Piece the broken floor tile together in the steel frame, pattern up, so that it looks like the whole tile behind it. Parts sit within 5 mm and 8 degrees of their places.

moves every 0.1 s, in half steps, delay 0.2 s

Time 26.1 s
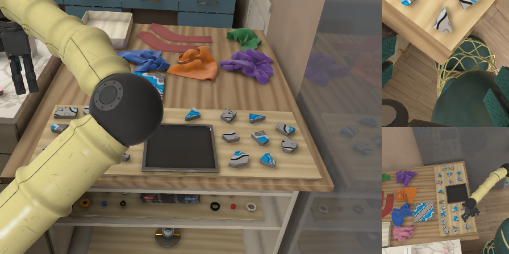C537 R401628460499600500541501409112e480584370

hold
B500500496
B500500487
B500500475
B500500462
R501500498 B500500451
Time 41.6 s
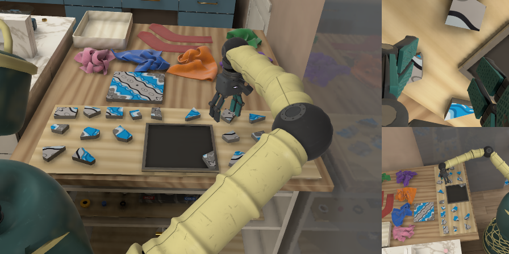C537 R544681513497600499415498448074e562607392

R514522546503486499500
R510518527
R504510511501498498500
hold
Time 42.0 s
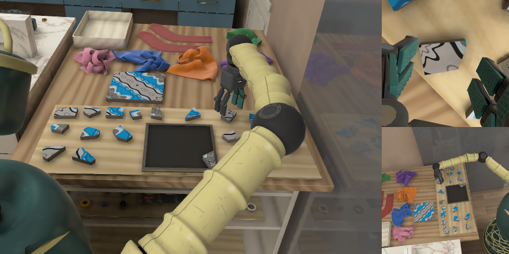C537 R548685526497600500423498436074e555617406

hold
hold
R505506498503500499500
R507512499
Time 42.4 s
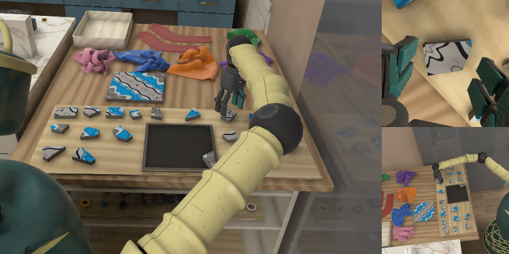C537 R549686527498600500423499436074e554618408

R505516498501500498500
R500516500
R498516499
R500514500
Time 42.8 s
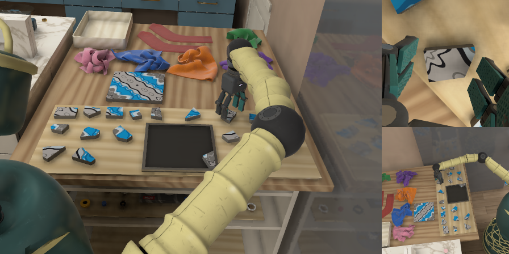C537 R550689527499600501423500436074e555619407

R500510500
R497502501500500500478
hold
hold
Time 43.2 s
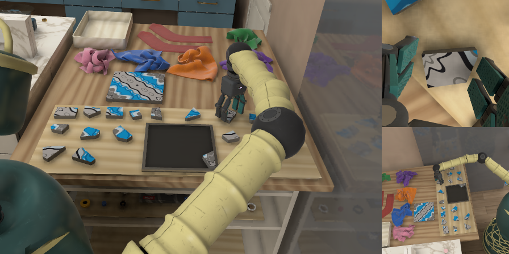C537 R550691527499600501423500436074e555620407

hold
R500496500
R500480500
R498464499500498500500
R490458489500494500500
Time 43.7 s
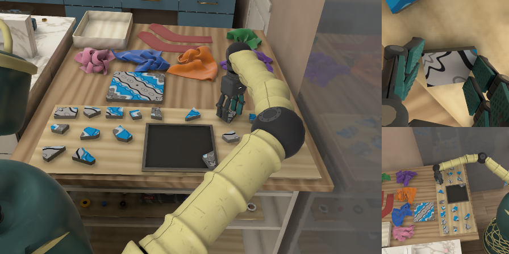C537 R550691527499600501423500436061e555620407

R480462477500488500500
R465476462500478500500
R450492446500468500500
R438498434498460499500e527472453
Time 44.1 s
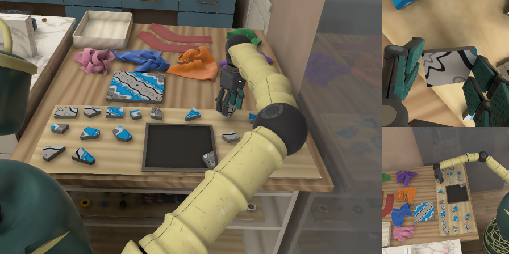C537 R547683525499600501426500432061e556615404

R435498427497456501500e527476453
R437498433499460502500e524482458
R449502443499466502500
R464510459497476501500
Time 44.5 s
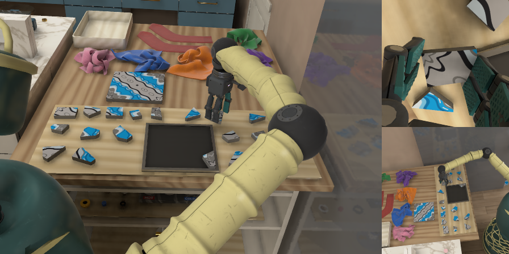C537 R535682511500600501449501414061e561609394

R476516476497484501500
R489514490
hold
hold
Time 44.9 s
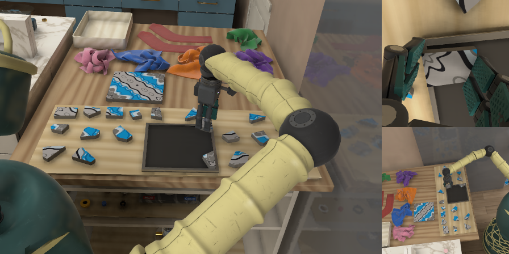C537 R526684502499600501466501406061e565608389

hold
R498500499
R498504499
R500510500
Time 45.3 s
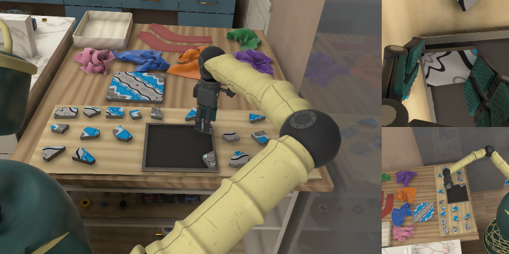C537 R526685501499600500467500406061e565609389

R500516500
R501518503
R503518504
R503512504
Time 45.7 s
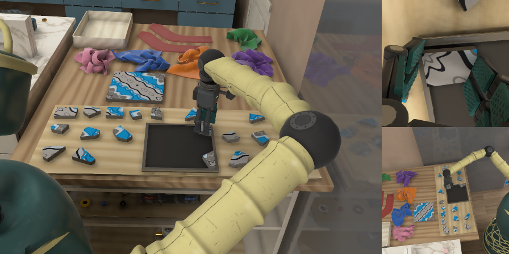C537 R526688501499600500467500406061e565609389

R501504503500500500515
R500500500500500500507
hold
hold
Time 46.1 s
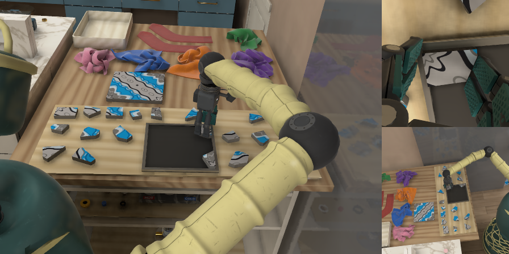C537 R526690502499600500467500406074e565611390

R500496500
R500484500
R502470501500502500500
R513464501500510500500
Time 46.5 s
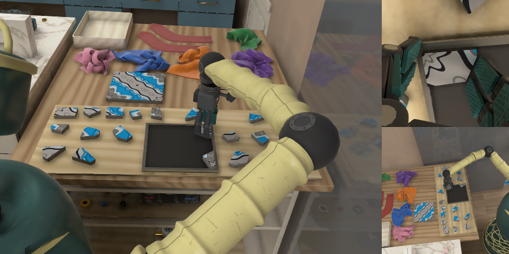C537 R526689502499600500467500406068e565611390

R529464505500520500510
R555474510500534500500
R577484514500548500500
R595494518500558500500
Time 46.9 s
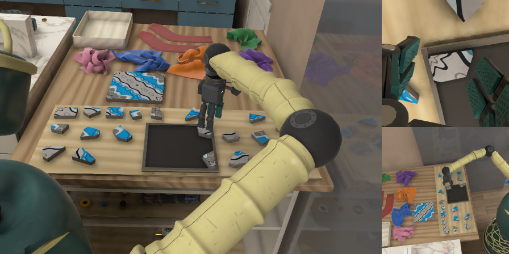C537 R531682503499600501456500410077e565608389

R607500521500566500500
R611500521500570500500
R611500521500570500500
R611500521501570498500
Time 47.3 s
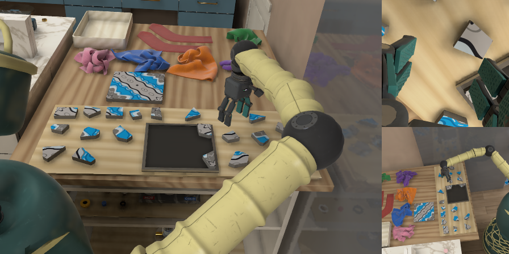C537 R553681507498600500420499439078e566608388

R611500521501570498500
R611500521501570498500
R610502521501568498500
R597512519501560498500
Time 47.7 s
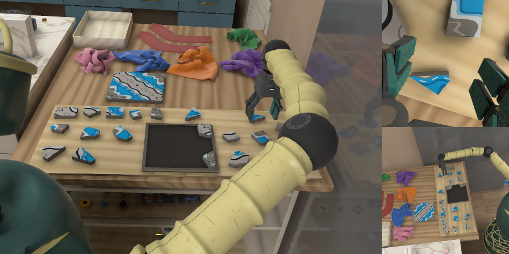C537 R578681511498600501401498489078e565612391

R579522515499550497500
R556526513499536497500
R533524509501522498500
R514514504501510498500
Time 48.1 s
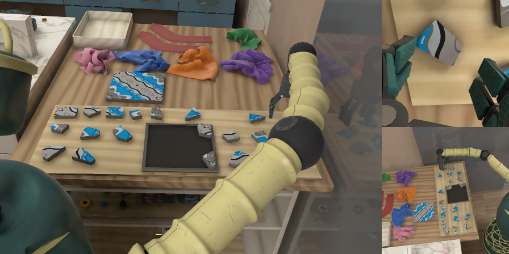C537 R598684514499600501405499532078e563619399

hold
R497500501501500498500
hold
R500502500
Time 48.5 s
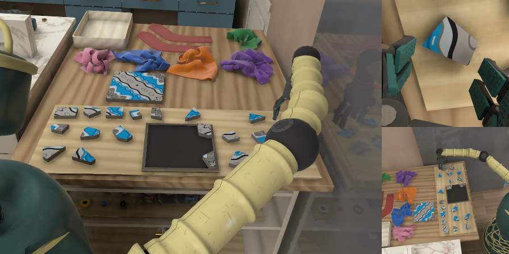C537 R601686515499600501408499539078e562623401

R502512501
R503524499
R501524498499500497500
R500518500
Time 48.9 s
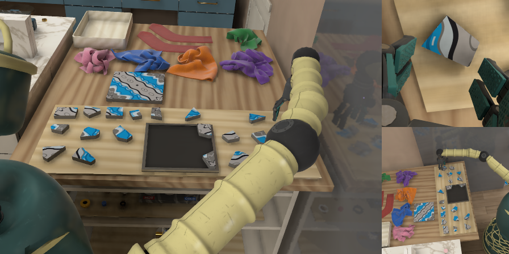C537 R602688515500600501408499539078e562623401

hold
R498502499500500500479
hold
hold
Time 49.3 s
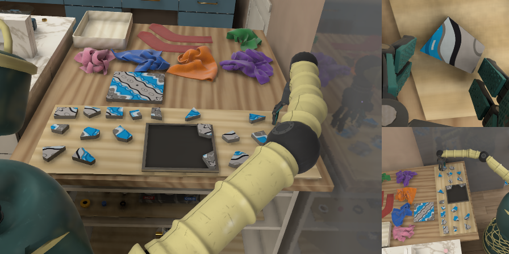C537 R602692515501600501408500539078e563625401

hold
R499496502
R499480502
R496462500500498500500
R486454496500490500500
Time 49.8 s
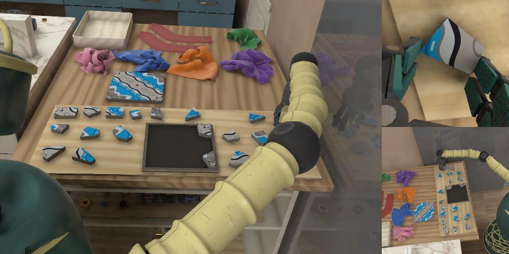C537 R602691515501600501408500539066e563625401

R474462494500480500500
R455480492500466500500
R437492488500454500500
R420496482499442502500e511468468
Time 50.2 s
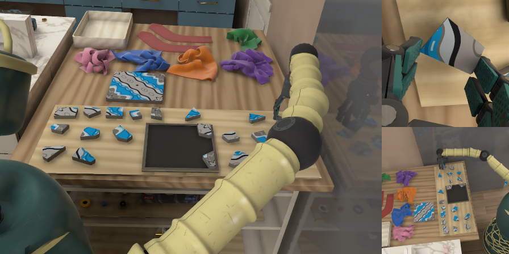C537 R599683515501600501405500531066e563620399

R409498482499434502500
R407498483499430502500
R407500483499430502500
R407498483499430502500
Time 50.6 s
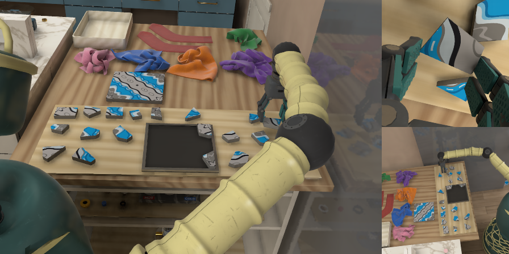C537 R582682511501600502401501489066e565613392

R407498483497430501500
R407500483497430501500
R406500484499430502500
R407500483499430502500
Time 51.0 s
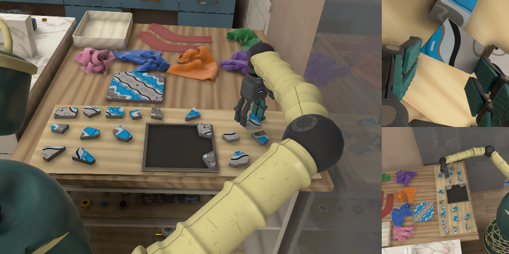C537 R561682508500600501421501439066e567610388

R407500483499430502500
R407500483499430502500
R407500483498430499500
R407500483498430499500
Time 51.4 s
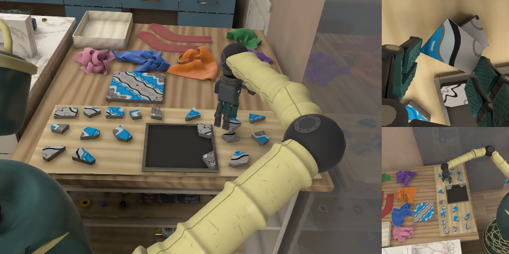C537 R540683504499600501464501407066e567610387

R408500483499432502500
R418500486499440502500
R433500488499450502500
R453508491499464502500
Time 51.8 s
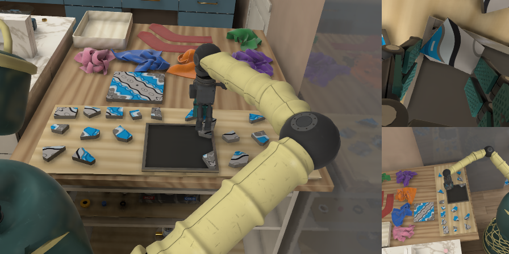C537 R520683500499600500517500401066e565611390

R471516495500478500500
R486514498500490500500
hold
hold
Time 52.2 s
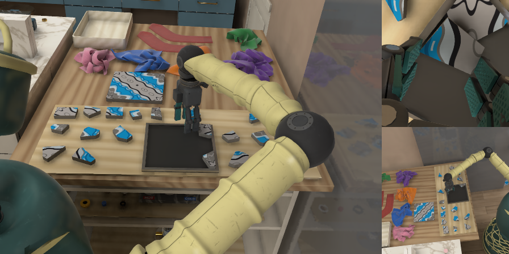C537 R509684498499600500545500411066e564612393

hold
R500502500
R500506500
R500512500
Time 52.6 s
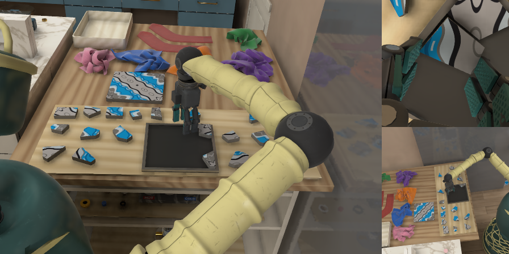C537 R508685498499600500546500411066e564613393

R500516500
R501518503
R503518504
R503512504
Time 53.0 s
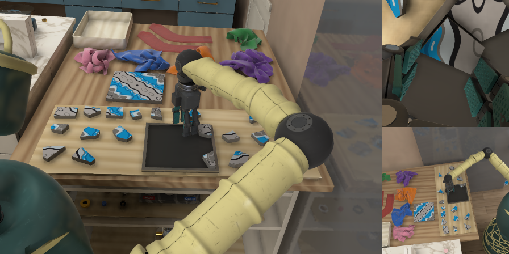C537 R508688498499600500546500411066e564614393

R502504501500500500514
R500500500500500500507
hold
hold
